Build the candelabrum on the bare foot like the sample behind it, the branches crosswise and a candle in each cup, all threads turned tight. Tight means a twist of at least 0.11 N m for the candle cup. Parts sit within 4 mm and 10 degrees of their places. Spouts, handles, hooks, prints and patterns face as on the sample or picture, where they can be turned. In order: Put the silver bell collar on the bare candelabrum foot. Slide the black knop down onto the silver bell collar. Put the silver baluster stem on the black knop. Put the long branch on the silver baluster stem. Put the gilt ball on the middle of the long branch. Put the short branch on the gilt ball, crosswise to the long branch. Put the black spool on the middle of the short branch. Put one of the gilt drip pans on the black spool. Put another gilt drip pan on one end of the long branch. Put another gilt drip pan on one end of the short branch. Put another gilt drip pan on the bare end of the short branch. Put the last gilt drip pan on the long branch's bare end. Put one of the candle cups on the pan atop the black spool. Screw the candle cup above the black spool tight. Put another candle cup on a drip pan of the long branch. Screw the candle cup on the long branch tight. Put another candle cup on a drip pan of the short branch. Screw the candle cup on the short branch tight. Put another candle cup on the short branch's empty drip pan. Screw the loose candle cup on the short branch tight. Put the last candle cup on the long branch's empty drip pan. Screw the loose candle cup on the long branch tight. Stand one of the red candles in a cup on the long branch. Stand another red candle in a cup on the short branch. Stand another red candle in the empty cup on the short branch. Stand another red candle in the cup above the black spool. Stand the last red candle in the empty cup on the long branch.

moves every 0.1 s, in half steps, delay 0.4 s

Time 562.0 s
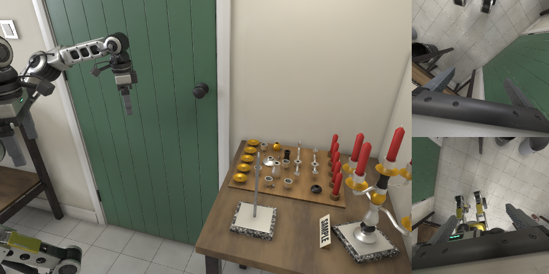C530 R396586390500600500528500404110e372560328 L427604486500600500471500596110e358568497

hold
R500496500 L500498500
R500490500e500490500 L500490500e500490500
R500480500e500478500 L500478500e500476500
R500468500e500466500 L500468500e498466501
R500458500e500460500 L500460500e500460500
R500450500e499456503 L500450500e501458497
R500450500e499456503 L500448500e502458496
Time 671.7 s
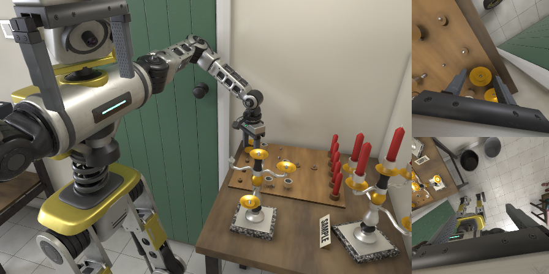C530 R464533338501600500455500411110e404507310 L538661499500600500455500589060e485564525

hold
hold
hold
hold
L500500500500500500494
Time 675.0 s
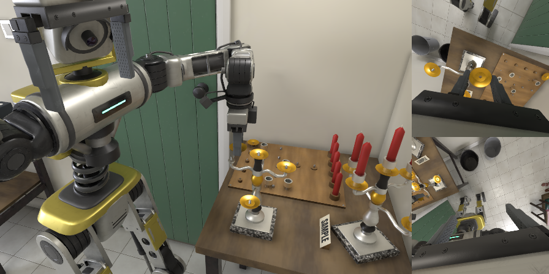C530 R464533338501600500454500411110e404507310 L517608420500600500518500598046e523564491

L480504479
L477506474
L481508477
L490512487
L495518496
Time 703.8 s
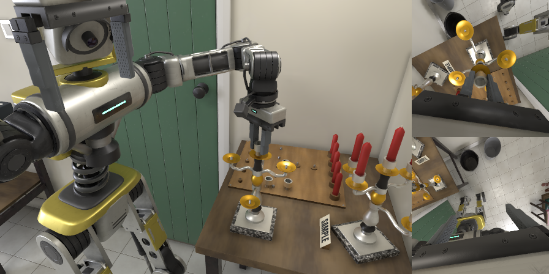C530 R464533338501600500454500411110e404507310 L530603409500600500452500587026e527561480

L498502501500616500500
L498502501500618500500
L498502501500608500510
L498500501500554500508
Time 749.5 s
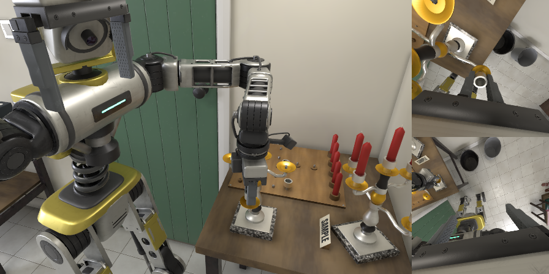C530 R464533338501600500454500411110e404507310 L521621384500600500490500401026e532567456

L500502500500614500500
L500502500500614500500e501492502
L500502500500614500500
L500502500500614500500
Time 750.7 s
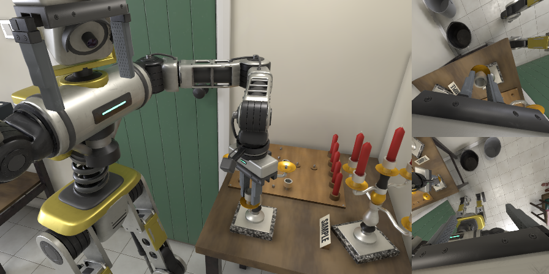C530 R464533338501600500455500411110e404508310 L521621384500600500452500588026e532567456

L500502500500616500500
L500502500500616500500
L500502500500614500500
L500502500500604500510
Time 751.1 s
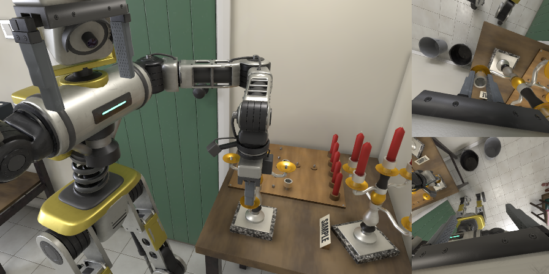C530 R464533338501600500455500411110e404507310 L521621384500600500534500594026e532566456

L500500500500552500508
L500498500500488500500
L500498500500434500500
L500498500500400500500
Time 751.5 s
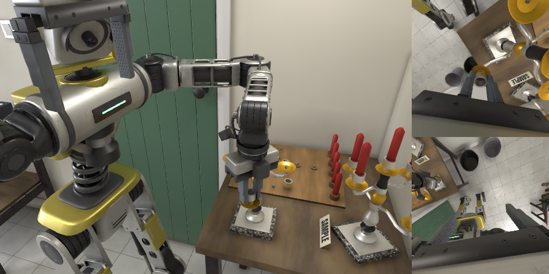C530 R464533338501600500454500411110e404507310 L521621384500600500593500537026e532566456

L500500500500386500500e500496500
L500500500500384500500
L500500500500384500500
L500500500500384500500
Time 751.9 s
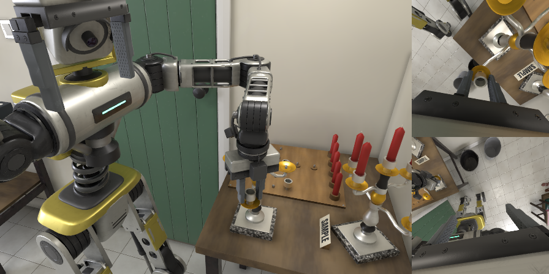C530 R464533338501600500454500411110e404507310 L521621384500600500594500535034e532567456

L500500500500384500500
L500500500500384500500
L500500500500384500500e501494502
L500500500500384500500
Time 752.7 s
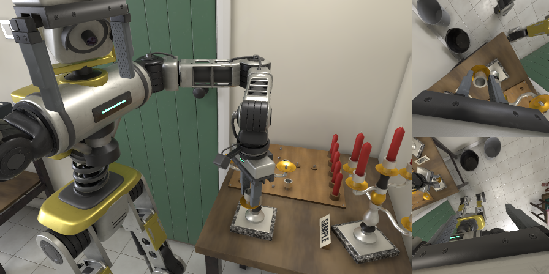C530 R464533338501600500454500411110e404507310 L521621384500600500453500588034e532566456

L502500499500384500500
L500500500500384500500
L498500501500384500500
L500500500500384500500
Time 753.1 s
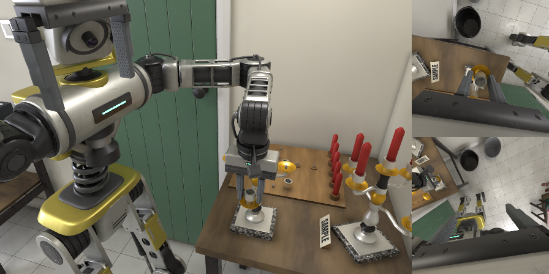C530 R464533338501600500455500411110e404508310 L521621384500600500402500522034e532566456

L500500500502384499500e501492497
L500500500502384499500
L500500500500384500500
L500500500500384500500
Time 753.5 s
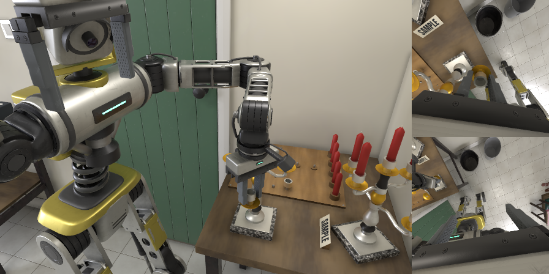C530 R464533338501600500455500411110e404508310 L521621384500600500420500440034e532567456

L500500500500384500500
L500500500500388500500
L500500500500410500500
L500500500500436500500
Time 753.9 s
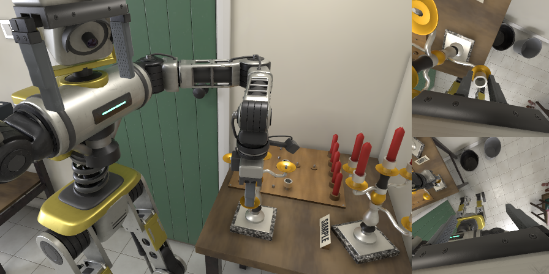C530 R464533338501600500454500411110e404508310 L521621384500600500503500400034e532567456

L500500500500466500500
hold
hold
L500502500500548500487
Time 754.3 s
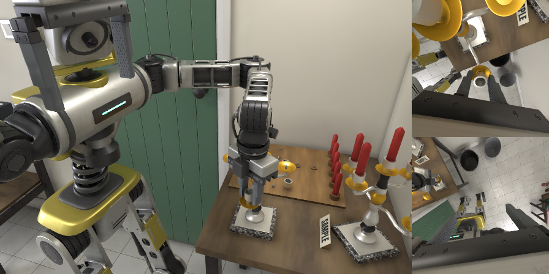C530 R464533338501600500454500411110e404508310 L521621384500600500565500424034e532567456

L500504500500594500500
L500504500500612500500
L500506500500614500500
L500506500500616500494
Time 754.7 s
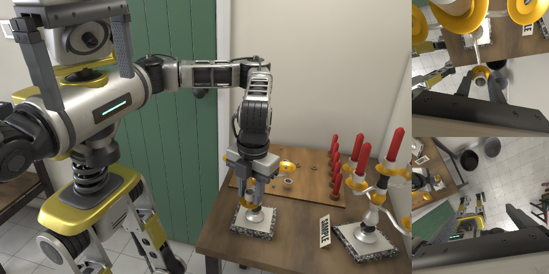C530 R464533338501600500455500411110e404508310 L521621384500600500576500435034e532567456

L500506500500616500500e500496500
L500506500500614500500
L500506500500614500500
L500506500500614500500
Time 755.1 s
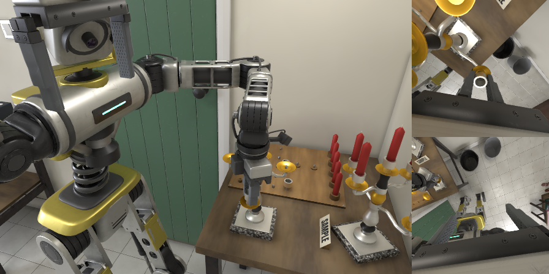C530 R464533338501600500455500411110e404508310 L521621384500600500511500401026e532568456

L500506500500614500500
L500506500500614500500
L500506500500616500500
L500506500500616500500
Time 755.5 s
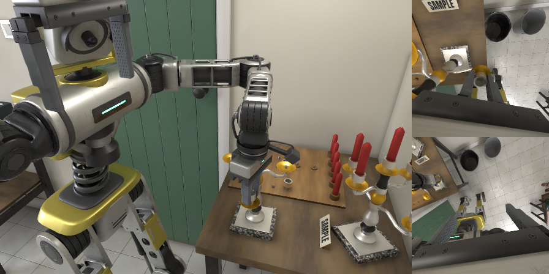C530 R464533338501600500455500411110e404507310 L521621384500600500432500426026e532567455

L500506500500614500500e500496500
L500506500500614500500
L501506502500614500500
L501506502500614500500
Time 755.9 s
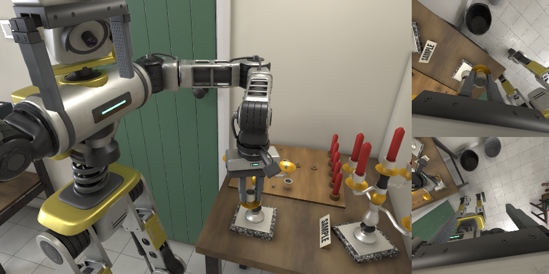C530 R464533338501600500454500411110e404507310 L521621384500600500400500502026e532567455

L500506500500614500500
L500506500500614500500
L500506500500614500500
L500506500500616500500
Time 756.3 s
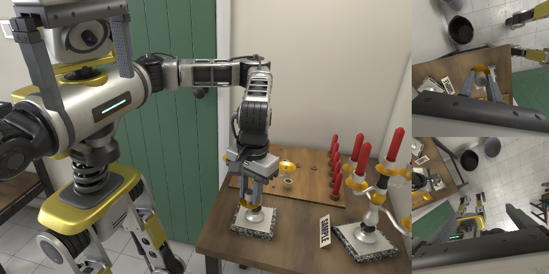C530 R464533338501600500454500411110e404507310 L521621384500600500443500582026e532566456

L500506500500616500500
L500504500501616502500
L500502500501616502500e501492502
L500502500500616500500
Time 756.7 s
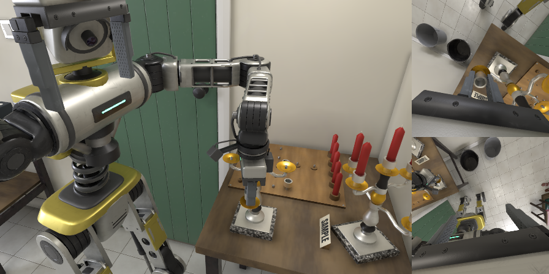C530 R464533338501600500455500411110e404507310 L521621384500600500513500599026e532566456

L500502500499608498500
L500502500500570500500
hold
hold
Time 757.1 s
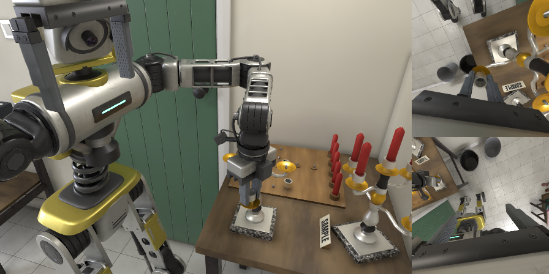C530 R464533338501600500454500411110e404507310 L521622384499600500583500556026e532566456

hold
L500502500500500500513
hold
hold
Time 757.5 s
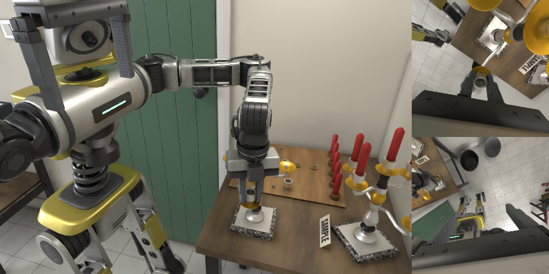C530 R464533338501600500455500411110e404507310 L521622384500600500600500508026e532566456

hold
L500488500
L500470500
L502442503500488500500
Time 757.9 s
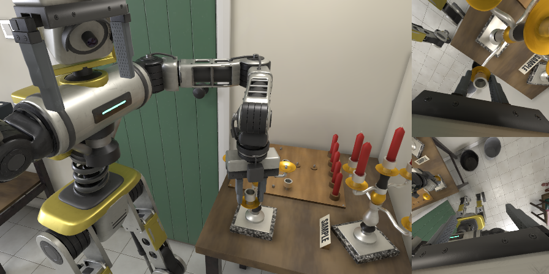C530 R464533338501600500455500411110e404507310 L521622384500600500600500508039e532566456

L502416508500468500500
L506404522500452500500
L512406542500444500500
L517422565500440500500
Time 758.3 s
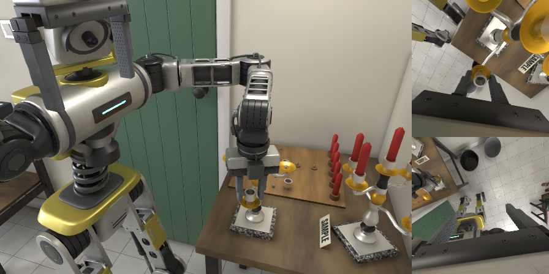C530 R464533338501600500454500411110e404507310 L521619384500600500600500508039e532565456

L521442583501434502500
L526466599501430502500e479482595
L530488610500426500500
L531510615502420499500
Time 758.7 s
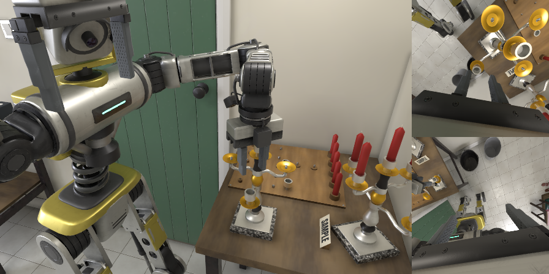C530 R464533338501600500454500411110e404507310 L523600389500600500592500538039e531556460

L529526616503418501500
L529536611501418502500
L528542610500416500500
L528550607500416500500
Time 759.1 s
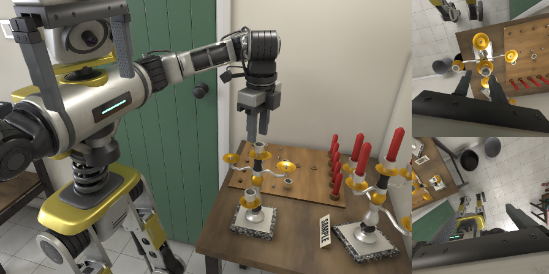C530 R464533338501600500455500411110e404507310 L528592410500600499561501579039e526552480

L526556604502416499500
L525560602503416501500
L526564599500418500500
L525568597500418500500
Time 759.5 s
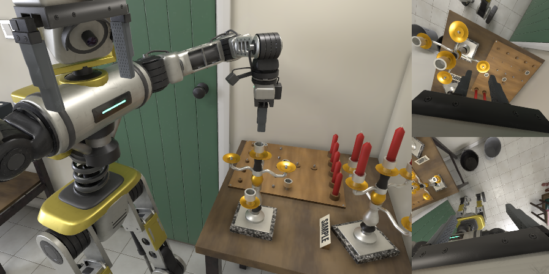C530 R464533338501600500454500411110e404507310 L535599434500600499504501600039e515559502

L524570596502420499500
L523574591502424499500
L522576590500426500500
L522578590500428500500
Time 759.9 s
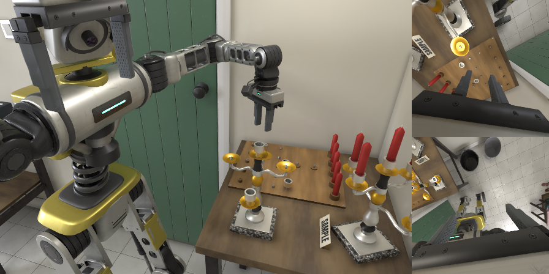C530 R464533338501600500454500411110e404507310 L540612456500600500444500583039e501564516

L521580588502432499500
L521578583502444499500
L519574577500460500500
L516560563499476498500
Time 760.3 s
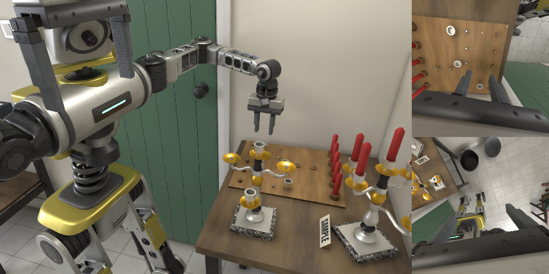C530 R464533338501600500454500411110e404507310 L545628476499600500408500538039e491565523

L511544545501490497500
L506528529502498499500
L504518518
L504510510
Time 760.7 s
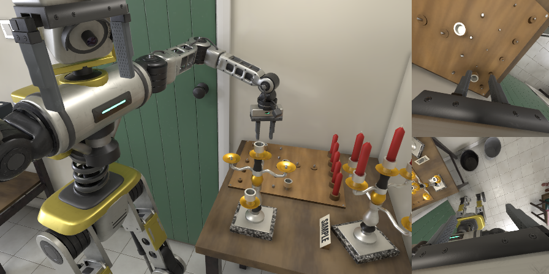C530 R464533338501600500455500411110e404507310 L550644494499600500400499497039e489565524

L502504503
hold
hold
hold
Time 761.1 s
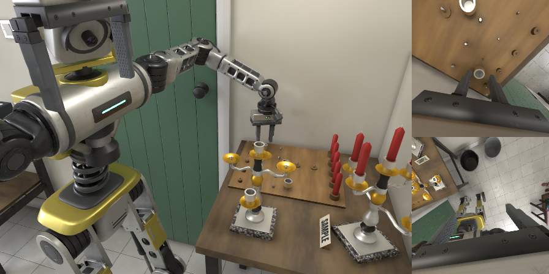C530 R464533338501600500454500411110e404507310 L552652502500600500400500492039e490566523

hold
L500514500
L500526500
L500532500
L500530500
L500524500
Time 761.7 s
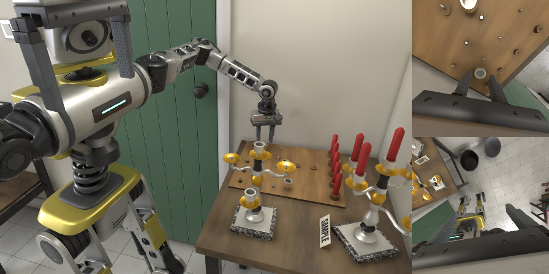C530 R464533338501600500455500411110e404507310 L552652502500600500400500492039e490566523

L500518500
L500510500
hold
hold
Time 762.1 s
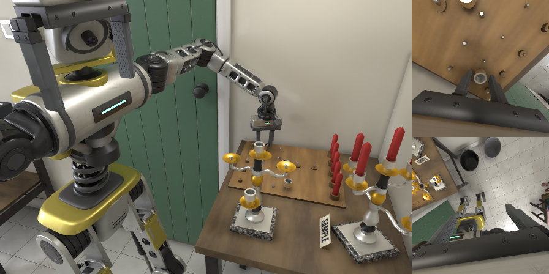C530 R464533338501600500455500411110e404507310 L552658502500600500400500493039e493567522

L500500500500500500482
hold
hold
hold
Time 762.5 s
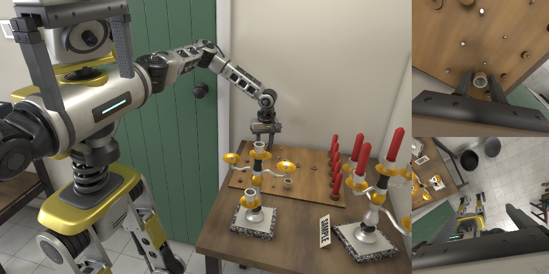C530 R464533338501600500455500411110e404507310 L552661502500600500400500492039e494567521

hold
L500500500500500500494
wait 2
L500478496500492500500
L500454488500482500500
L500432465500460500500
L497420438500440500500
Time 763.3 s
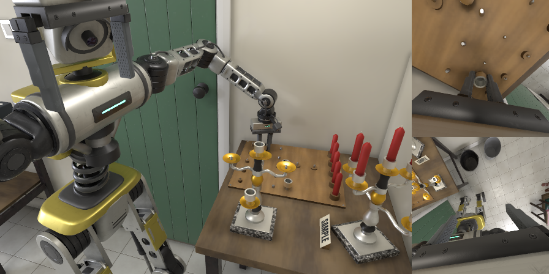C530 R464533338501600500455500411110e404507310 L552661502500600500400500492026e494567521

L495418416500424500500
L494422403500416500500
L494426395500410500500
L496428394500404500500
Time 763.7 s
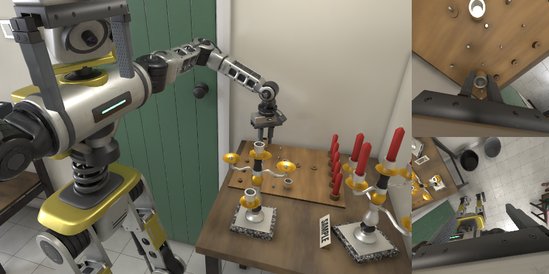C530 R464533338501600500454500411110e404507310 L552650497500600500404500471026e491566522

L497432392498402501500
L495436388498400501500
L493438389500398500500e564494451
Re498498497 L492440388500398500500e566488443
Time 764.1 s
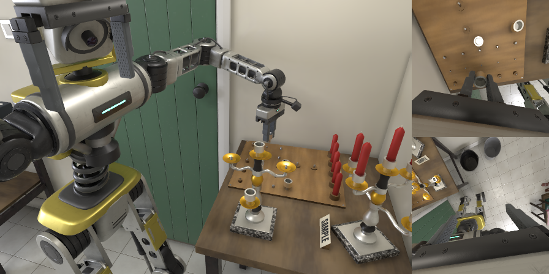C530 R464533338501600500454500411110e404507310 L550631473500600501447501415026e496566520

Re499502498 L493442387500400500500e567486433
L492446385500400500500e564486425
L493448382498402501500e562482415
L493454382498408501500e557478406
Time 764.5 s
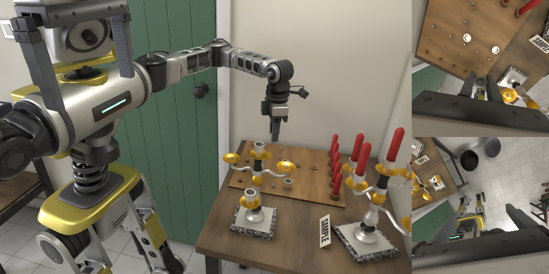C530 R464533338501600500455500411110e404507310 L549619452500600500508500400026e506566513

L492466385500416500500
L492478392500424500500
L495492412500442500500
L496506437499462498500
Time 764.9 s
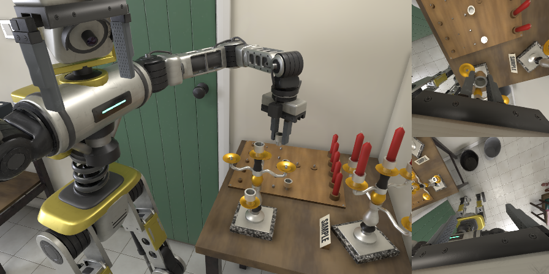C530 R464533338501600500455500411110e404507310 L548607427500600500572500431026e520563496

L497512462497476499500
L499510479498486501500
L499506491500494500500
hold
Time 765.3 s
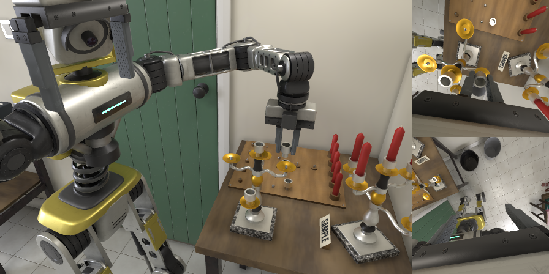C530 R464533338501600500455500411110e404507310 L546604406500600501596500472026e529559476

hold
L501498502
hold
hold
